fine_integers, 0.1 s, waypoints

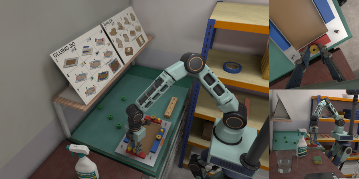R 474 240 78, 0 0 -100, -95 31 0, 29. Base. Camera 186 829 1010, 34 -71 -62, -91 -41 -3
47357,23993,7828,-18461,25383,-46,2904,0,0,0

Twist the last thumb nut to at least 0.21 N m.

47385,24055,7971,-12088,28941,-99,26,-4,20,0
